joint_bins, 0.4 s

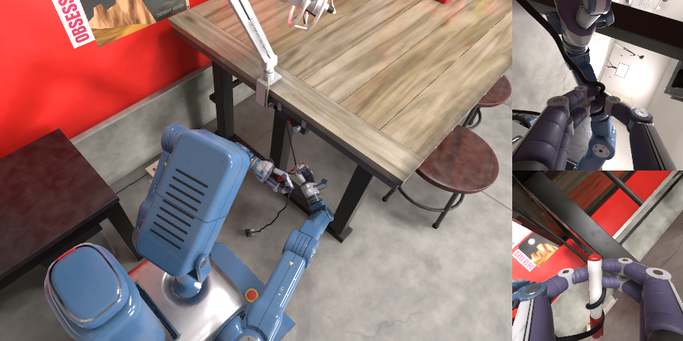R joints 99 -16 49 129 -74 -5, 726 139 354, 37 90 24, 71 -10 -70, 11, tips 0 -17 131, 12 11 130, -12 10 129. L joints 143 14 104 80 -67 55, 575 71 417, 25 -94 -24, 32 -15 94, 0, tips 0 8 145, 12 -5 147, -12 0 146. Torso joints 15. Camera -26 -311 1491, 43 40 -81, 71 -70 3

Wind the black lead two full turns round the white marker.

139 129 140 120 131 128 0 128 128 128 128 128 128 128 128 128 128 133 102 92 115 170 1 128 128 128 128 128 128 128 128 128 128
